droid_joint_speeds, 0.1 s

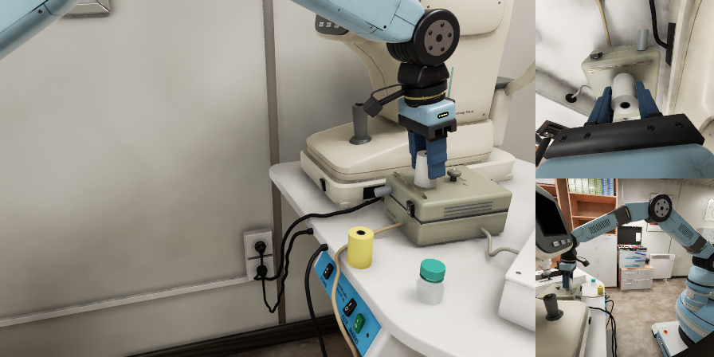R joints -4 54 -1 62 0 54 3, 1041 50 124, 18 0 -98, 0 100 0, 40. Camera 635 -515 393, 18 90 -40, 98 -22 -5

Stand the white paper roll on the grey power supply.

[0.00, 0.02, 0.00, -0.01, 0.00, 0.00, 0.00, 0.64]
